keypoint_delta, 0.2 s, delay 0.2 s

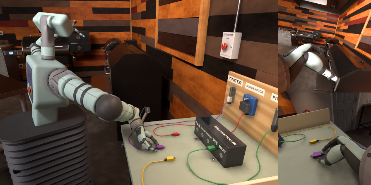R 71 517 694, 78 59 -21, -30 5 -95, 14, tips 12 21 104, 13 58 105, 5 37 62. L -448 95 1549, 68 51 53, 52 18 -83, 81, tips 13 10 103, 18 -89 104, 3 -89 105. Base. Camera 527, 0 35 94, 100 1 0

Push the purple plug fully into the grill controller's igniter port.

R501502500498501494503500509t500506500i499494500m500500500 L501500500500500500500500500 B500500500
